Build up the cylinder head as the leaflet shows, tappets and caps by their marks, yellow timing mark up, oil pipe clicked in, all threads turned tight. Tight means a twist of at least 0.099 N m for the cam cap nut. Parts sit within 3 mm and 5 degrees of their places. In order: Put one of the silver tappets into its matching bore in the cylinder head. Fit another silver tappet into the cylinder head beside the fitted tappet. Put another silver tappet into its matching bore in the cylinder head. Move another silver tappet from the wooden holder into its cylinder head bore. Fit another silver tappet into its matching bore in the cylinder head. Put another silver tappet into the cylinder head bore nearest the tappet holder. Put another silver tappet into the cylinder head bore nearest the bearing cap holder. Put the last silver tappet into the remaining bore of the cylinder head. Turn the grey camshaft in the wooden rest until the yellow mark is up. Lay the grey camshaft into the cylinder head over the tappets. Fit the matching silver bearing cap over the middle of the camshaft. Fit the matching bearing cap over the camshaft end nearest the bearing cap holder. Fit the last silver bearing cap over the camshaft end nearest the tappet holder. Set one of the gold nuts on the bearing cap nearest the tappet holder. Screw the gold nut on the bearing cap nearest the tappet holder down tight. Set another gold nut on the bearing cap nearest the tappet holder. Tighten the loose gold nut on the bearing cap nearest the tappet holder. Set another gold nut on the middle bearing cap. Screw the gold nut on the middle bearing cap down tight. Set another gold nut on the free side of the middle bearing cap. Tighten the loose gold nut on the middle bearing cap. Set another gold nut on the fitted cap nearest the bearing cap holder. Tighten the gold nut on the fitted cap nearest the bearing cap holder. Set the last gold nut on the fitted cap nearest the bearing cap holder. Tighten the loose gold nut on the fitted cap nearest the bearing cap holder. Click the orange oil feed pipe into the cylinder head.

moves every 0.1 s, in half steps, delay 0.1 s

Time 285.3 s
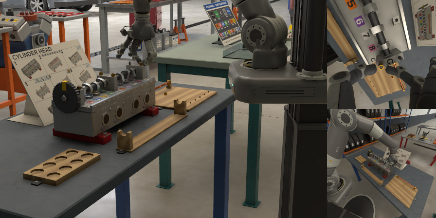C517 R475607757497600504431495572021t500476657i530625657m500520659r470625656e534485694

R490498483500464500500
hold
hold
R504500498500496502500
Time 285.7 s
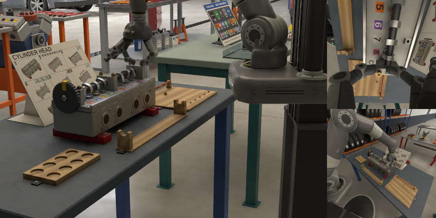C517 R472607753496600502409495541022t500476658i530625657m500521660r470625656e536484694

R525504497500460500500
R549508495500424500500
R538506500500460500500
R506502505500538500500
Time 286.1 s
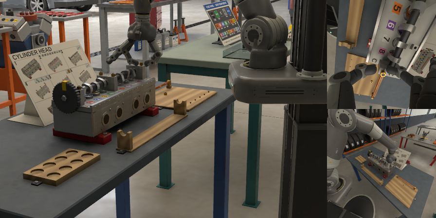C517 R477608752495600501401495512022t500476658i530625657m500522660r470625656e540483696

R487500509500588500500
R492500513500604500500
R506500515500606500500
R517500508500604500500
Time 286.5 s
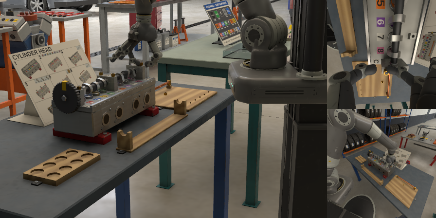C517 R477608753495600503419494558025t500476658i530625657m500524661r470625656e537483693

R518500498500598500500m500494498
R502496504500534500500m500492498
R477494522500454500500m500493498
R468494521500410500500m500494498
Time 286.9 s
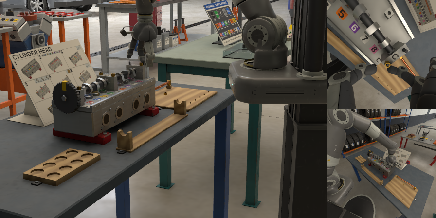C517 R479608755498600505463495593025t500476657i530625657m500524661r470625656e533483689

R469496487500394500500m500498499
R488500464500392500500m500501500
R523504474500398500500m500502501
R545508491500418500500m500502501
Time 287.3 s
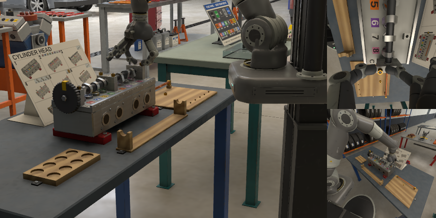C517 R473607753495600502409495541020t500476658i530625657m500519659r470625656e536484695

R528504503500490502500
R497502508500564500500m500501500
R487500511500596498500
R498500516500604500500
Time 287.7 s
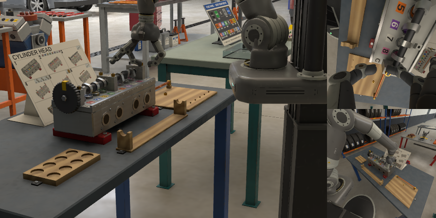C517 R478608752495600502405494530022t500476658i530625657m500522660r470625656e539483695

R512500515500606500500
R520500504500604500500
R512500497500578500500m500493498
R493496511500502500500
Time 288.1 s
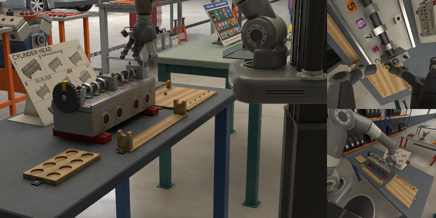C517 R479608755498600505454495589028t500476657i530625657m500527662r470625656e534483690

R475492527500434500500m500493497
R469494509500402500500
R473498473500390500500m500499500
R500500466500394500500m500502501e534488516
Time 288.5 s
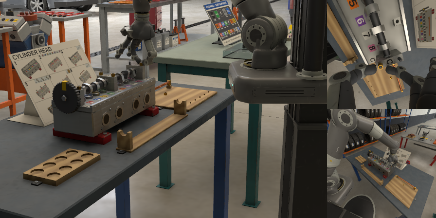C517 R475607757496600503428495569021t500476657i530625657m500520659r470625656e534485693

R536506482500402500500
R542508499500442502500
R513504506500522502500
R491502507500582500500
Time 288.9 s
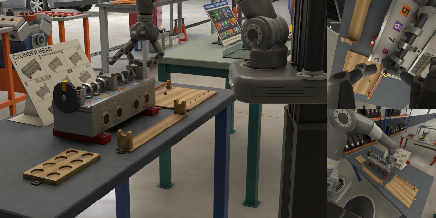C517 R479608753494600501401494509022t500476658i530625657m500521660r470625656e541482696

R493500511500602498500
R504500517498606500500
R515500512500606500500
R520502498500602500500m500495498
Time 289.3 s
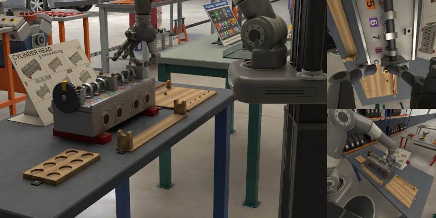C517 R477608754496600504429495570027t500476658i530625657m500526662r470625656e536483692

R506498501500548500500m500493498
R486494521500468500500m500493498
R471492525500418500500m500493498
R468496494500396500500m500497499
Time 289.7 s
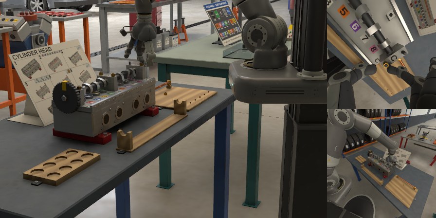C517 R478607756497600505453495588023t500476657i530625657m500522660r470625656e534484691

R482500466500390500500m500501500
R515502470502396500500
R544506489500408500500
R532506502498474500500
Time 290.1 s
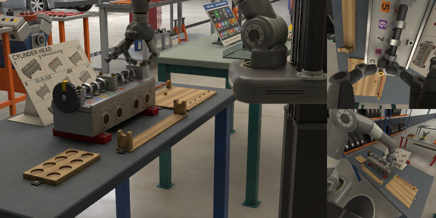C517 R475607752495600502404495526021t500476658i530625657m500520660r470625656e538483695

R501504508500554500500m500501500
R487502509500592500500
R496500514500604500500m500501501
R510500515500606500500
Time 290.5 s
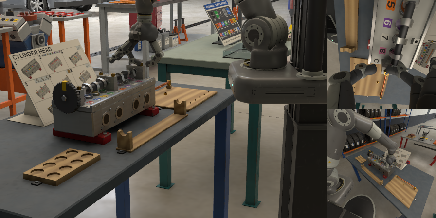C517 R477608753495600502410495544022t500476658i530625657m500521659r470625656e538483694

R519502508500604500500
R516502498500588500500m500494498
R499496508500518500500m500493498
R477492526500444500500m500494498
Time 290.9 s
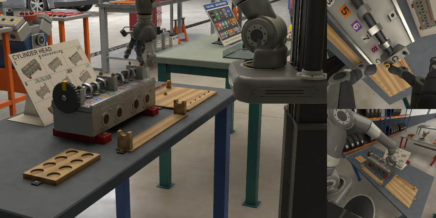C517 R479608755498600505465495593026t500476657i530625657m500526661r470625656e533483689

R475494525500412500500m500495498
R487500505500406500500m500499499
R495500491500406500500m500501500
R499498494500406500500
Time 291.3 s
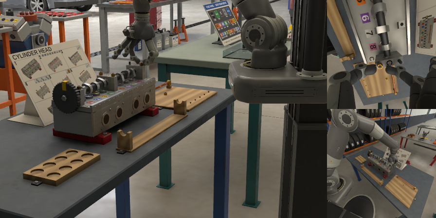C517 R475607758496600503420495560021t500476658i530625657m500520659r470625656e535485695

R500504500500406500500
R500508500500408500500
R500506498500432500500
R500504498500470500500
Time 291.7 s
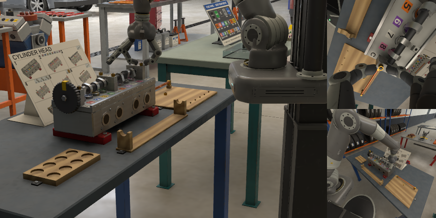C517 R475608757495600499401495491022t500476658i530625657m500521660r470625656e539485700

R500502500
hold
Rt500501501
Rt500505501m500496501
hold
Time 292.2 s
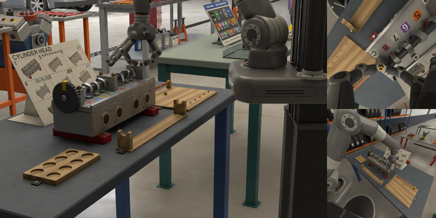C517 R475608757495600499403495478021t500477657i530625657m500521660r470625656e539486702

Rm500495500
Rt500504500m500495500
Rm500495500
Rt500499500m500495500
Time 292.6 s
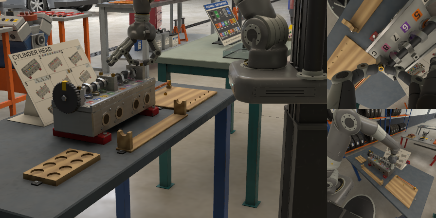C517 R475608757495600499403495478013t500480658i530625657m500516660r470625656e539486701

Rt500502498i500499501m500495497r500498501
Rt500507495i500493506m500487492r500495504
Rt500513492m500480486r500493506
Rt500513493i500492506m500480487r500492506
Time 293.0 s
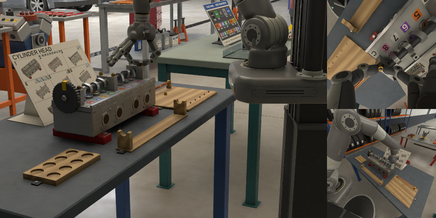C517 R475608757495600499403495478008t500481657i530622660m500513659r470622659e539486701

R500500500500522500500t500514493i500492506m500479487r500492506
R500500500500558500500i500492506r500492506
R500500500500578500500i500492505r500492505
R500500500500582500500i500492505r500492505e490496483
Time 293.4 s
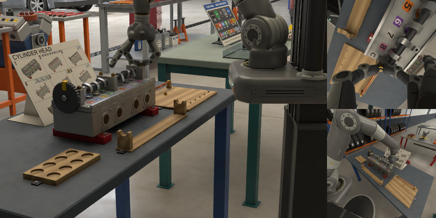C517 R475608757495600500400495507007t500482657i530612667m500512659r470613666e538486700

R500500500500582500500i500492505r500492505
R500500500500582500500i500492505r500492505
R500500500502584500500i500492505r500492505
R500500500502584500500i500493504r500491504
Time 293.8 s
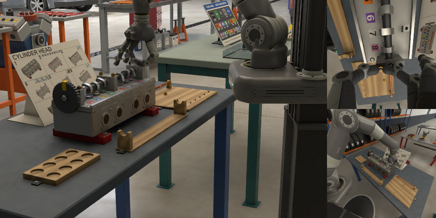C517 R475608757496600503425495566007t500482657i530603673m500512659r470603672e535485696

R500500500500566500500
R500502502500538500500
R500502502500516500500
R502502502500506500500i500499500r500499501
